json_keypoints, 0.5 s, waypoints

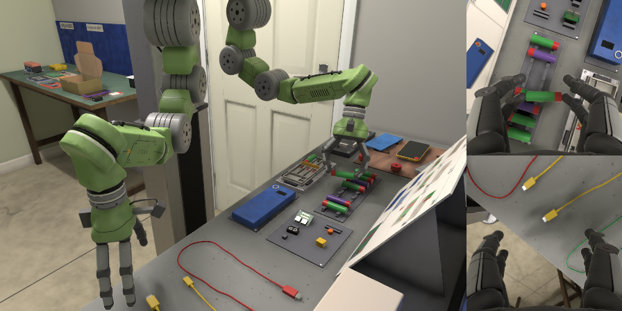R 220 -570 83, 3 2 -100, 58 -82 0, 126, tips 18 -74 147, 18 74 147, -18 74 147, -18 -74 147. L 479 -2 74, 2 -41 -91, -99 -10 3, 59, tips 18 38 146, 18 -37 146, -18 -39 147, -18 39 147. Base. Camera 638 -876 537, -46 77 -44, 87 50 -3
{"right": {"points": [216.3, -571.9, 202.5, 177.9, -510.1, 82.3, 262.2, -629.4, 82.8], "thumb": [18.4, -73.8, 146.7], "index": [18.4, 73.6, 146.7], "middle": [-18.4, 73.7, 146.7], "ring": [-18.4, -73.7, 146.7]}, "left": {"points": [477.2, 46.7, 183.1, 440.0, -6.3, 74.6, 518.6, 1.7, 72.5], "thumb": [18.5, 37.6, 146.2], "index": [18.4, -37.5, 146.2], "middle": [-18.4, -38.7, 146.6], "ring": [-18.4, 39.2, 146.8]}, "base": [0.0, 0.0, 0.000]}

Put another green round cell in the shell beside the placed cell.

{"right": {"points": [216.3, -571.9, 202.4, 178.0, -510.3, 82.1, 262.3, -629.6, 82.8]}, "left": {"points": [436.4, 75.1, 181.3, 418.3, 9.7, 74.6, 489.1, 45.3, 70.3], "thumb": [18.5, 37.6, 146.1], "index": [18.4, -37.6, 146.2], "middle": [-18.4, -32.9, 146.0], "ring": [-18.4, 32.8, 145.9]}}
